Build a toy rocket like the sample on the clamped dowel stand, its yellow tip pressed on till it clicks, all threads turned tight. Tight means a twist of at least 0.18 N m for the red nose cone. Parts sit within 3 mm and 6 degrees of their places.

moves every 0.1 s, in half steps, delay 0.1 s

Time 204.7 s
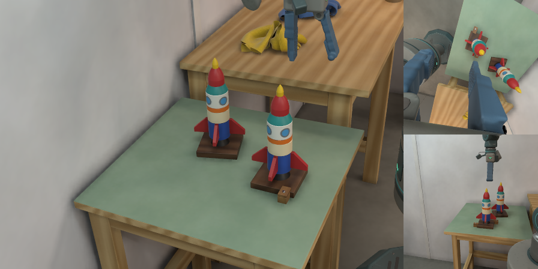C532 R539624525500600500407500537070e630543546

done
